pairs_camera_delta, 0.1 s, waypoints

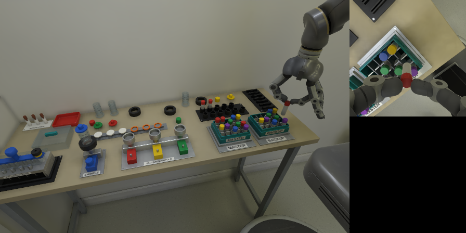R 429 -55 720, 3 78 63, 83 33 -44, 10, tips 0 -19 158, 30 100 173, 0 14 160, -30 107 171. Base. Camera 554, -4 -78 -62

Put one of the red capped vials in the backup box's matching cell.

position x=-1 y=+0 z=+0 rotation rx=-0.2 ry=+0.4 rz=-0.1 grip=-10 thumb thumb_x=+0 thumb_y=+3 thumb_z=-2 index index_x=+0 index_y=+0 index_z=+0 middle middle_x=+0 middle_y=-5 middle_z=-3 ring ring_x=+0 ring_y=+5 ring_z=-4 | base forward=+0 left=+0 turn_left=+0.0
